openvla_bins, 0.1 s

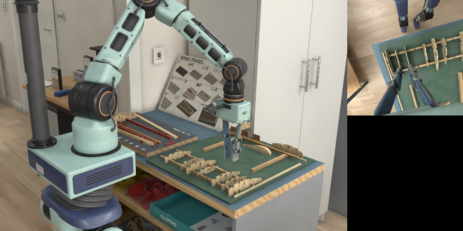R 187 124 1444, 0 94 33, -66 -25 71, 21. Base. Camera 701, -1 -95 -33

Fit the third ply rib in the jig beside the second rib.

136 137 119 128 128 128 39 128 128 128
